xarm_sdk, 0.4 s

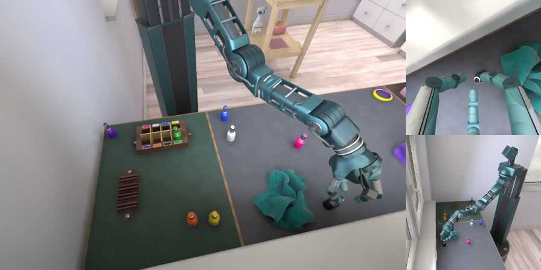R 788 -4 105, 42 0 -91, -89 -17 -42, 32, tips 0 -24 152, 21 12 152, -21 12 152. Base. Camera 689 -418 622, -47 36 -80, 61 79 -1
arm.set_servo_cartesian([787.9, -4.2, 105.4, -155.3, -4.1, -81.1])
arm.set_gripper_position(182)
arm.move_thumb(0.0, -24.1, 152.2)
arm.move_index(20.7, 12.0, 152.3)
arm.move_middle(-21.1, 12.2, 152.3)
base.move(0.0, 0.0, 0.0)

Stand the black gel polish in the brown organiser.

arm.set_servo_cartesian([786.8, -3.7, 71.8, -155.3, -4.1, -81.1])
arm.set_gripper_position(133)
arm.move_thumb(0.0, -20.1, 152.2)
arm.move_index(16.7, 10.0, 152.3)
arm.move_middle(-17.1, 10.2, 152.3)
